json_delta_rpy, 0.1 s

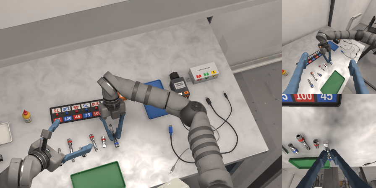R 481 -40 903, -50 8 -86, 2 -99 -10, 11. L 399 139 1243, 46 -70 -54, -83 -55 0, 124. Camera -168 212 2703, 39 -21 -89, -34 -94 7

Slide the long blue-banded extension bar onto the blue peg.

{"right": {"position": {"x": 4.6, "y": 2.9, "z": 7.0}, "rotation": {"roll": 2.0, "pitch": -2.9, "yaw": 2.2}, "grip": 0.00}}
